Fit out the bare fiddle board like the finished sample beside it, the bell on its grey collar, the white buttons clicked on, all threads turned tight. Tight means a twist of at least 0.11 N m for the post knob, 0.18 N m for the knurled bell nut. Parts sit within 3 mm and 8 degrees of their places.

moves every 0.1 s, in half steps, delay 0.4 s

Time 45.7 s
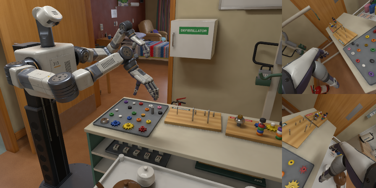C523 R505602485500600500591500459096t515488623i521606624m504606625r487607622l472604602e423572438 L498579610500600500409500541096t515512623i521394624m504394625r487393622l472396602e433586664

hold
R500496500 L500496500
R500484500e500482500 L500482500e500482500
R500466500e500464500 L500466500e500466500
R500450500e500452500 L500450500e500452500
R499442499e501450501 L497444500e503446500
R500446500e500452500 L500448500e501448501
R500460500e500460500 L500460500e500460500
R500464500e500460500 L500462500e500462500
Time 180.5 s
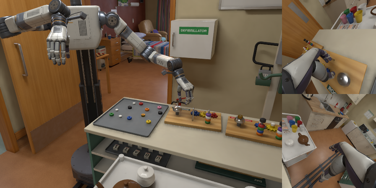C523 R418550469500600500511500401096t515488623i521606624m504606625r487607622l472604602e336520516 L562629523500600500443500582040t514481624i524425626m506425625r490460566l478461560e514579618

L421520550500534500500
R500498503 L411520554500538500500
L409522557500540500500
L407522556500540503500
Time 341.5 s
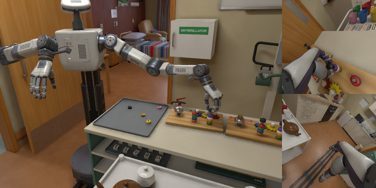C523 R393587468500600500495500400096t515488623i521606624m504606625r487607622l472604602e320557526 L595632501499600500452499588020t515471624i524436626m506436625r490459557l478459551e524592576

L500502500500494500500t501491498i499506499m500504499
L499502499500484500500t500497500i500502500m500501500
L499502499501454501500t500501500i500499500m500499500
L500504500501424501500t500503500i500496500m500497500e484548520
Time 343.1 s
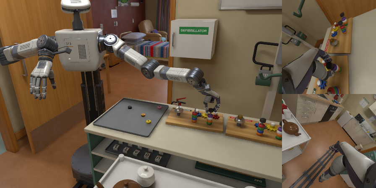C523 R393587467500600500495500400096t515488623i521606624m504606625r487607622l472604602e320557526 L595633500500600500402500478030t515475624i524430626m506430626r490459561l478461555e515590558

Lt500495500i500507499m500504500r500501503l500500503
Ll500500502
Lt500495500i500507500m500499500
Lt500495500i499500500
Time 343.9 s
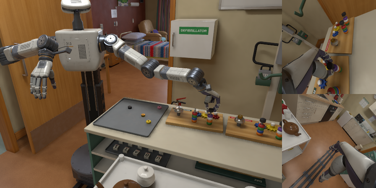C523 R393587468500600500495500400096t515488623i521606624m504606625r487607622l472604602e320557526 L595633500500600500403500477023t515471625i525435626m506432625r490460566l479461560e515589557

L502500504500506500500t501494498m500504499r500500497l501499497
L502500504500538500500t501492498i499505499r500500497
L502502504500576500500t501491498l500500498
L502502504499596501500t500490497i499506498m500504499r500500497l500500498
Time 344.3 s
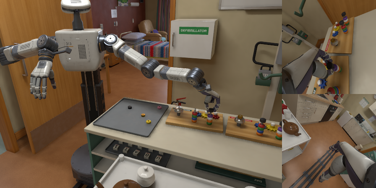C523 R393587468500600500495500400096t515488623i521606624m504606625r487607622l472604602e320557526 L595633500500600500403500477021t515470624i524435625m506433625r490460564l479461558e515589557

L502500504499604501500t499489497m500505499l500500498
L501500501499604501500i499507498r500499497l500499498
L501500501499604499500l500499498
L501500501499598499500m500505498
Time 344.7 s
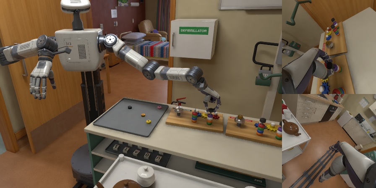C523 R393587467500600500495500400096t515488623i521606624m504606625r487607622l472604602e320557526 L595633501500600500401500511020t517470624i524435625m506434625r490460561l479460555e517594565

L503500503497592500500r499499499l500499499
L501500501499570501500
hold
L501500501500510500500t498489497r500499499l500499499
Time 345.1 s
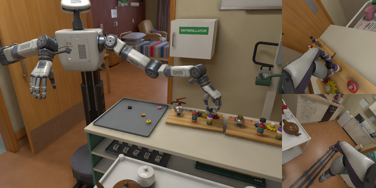C523 R393587468500600500495500400096t515488623i521606624m504606625r487607622l472604602e320557526 L595633501500600501432500574020t516469624i524435625m506434625r491459557l479460552e522595577

hold
hold
L500500500500494500500t499493498i499505499m500503499r500499500
L500500500500484500500t500498500i500501500m500501500r500500501
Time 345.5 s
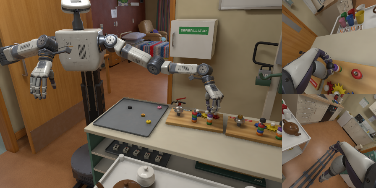C523 R393587467500600500495500400096t515488623i521606624m504606625r487607622l472604602e320557526 L595633501500600500465500594020t516470624i524435625m506434625r490459557l478459552e525587573

L500500500500454500500t500501500i500499500m500499500e488540519
L500500500500424500500t501503500i500496500m500497500r500501500
L500502500500408500500m500497500
L499502499500402500500t500502500
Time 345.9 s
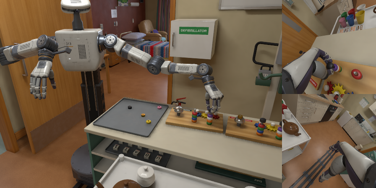C523 R393587468500600500495500400096t515488623i521606624m504606625r487607622l472604602e320557526 L595633501500600500463500593020t516470624i524435625m506434625r490458556l478458551e525587573

L500500497500398500500t500502500m500501500r500500501l500501501
L498498496500398500500t499502500m500501500r500502503l500502504
L498500496501400501500t499502500r500501506l501503504
L500500497501404501500l501502505
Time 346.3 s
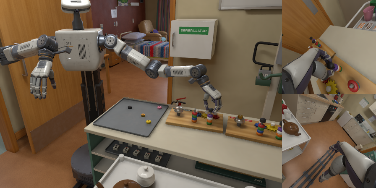C523 R393587468500600500495500400096t515488623i521606624m504606625r487607622l472604602e320557526 L595633501500600500422500563027t516473624i524432626m506431625r490458556l478458551e522595577

L499498499501436499500r500500503l501500503
L499498499501472499500r500500502l500500503
L499500501m500499500r500500502l500500503
Lr500500502l500500502
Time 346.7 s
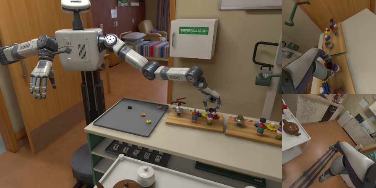C523 R393587468500600500495500400096t515488623i521606624m504606625r487607622l472604602e320557526 L595633501499600499400499497028t515475624i524431626m506431625r490460561l478461554e517595566

Lr500500502
Lr500500502l501500501
Lt500496500i500505500m500505500
Lt500495500
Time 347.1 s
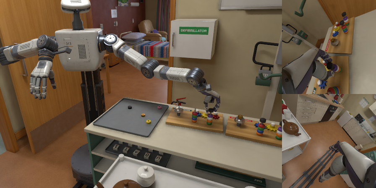C523 R393587468500600500495500400096t515488623i521606624m504606625r487607622l472604602e320557526 L595632501500600500403500477029t515475624i524431626m506431625r490460564l478461558e515589557

Li500506500m500505500
Lt500499500i500501500m500501500
Lt500496499i499503499m500502499
Lt500491497i499505498m500504498r500500497l500500498
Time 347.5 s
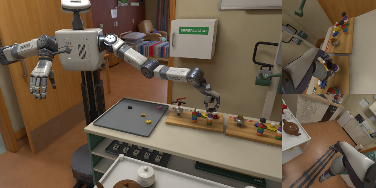C523 R393587468500600500495500400096t515488623i521606624m504606625r487607622l472604602e320557526 L595633500500600500403500477025t515473624i524433626m506433625r490460566l479461560e515589557

Lt501487497i499507498m500506498l500500497
Lt501488497r500500497
L500500500500506500500i499507498r500500497l501500497
L500502500500538500500m499506498r500500497
L500502503500576500500r500500497l501499498
L500502503499598501500r500500497l500500498
L500502503499602501500
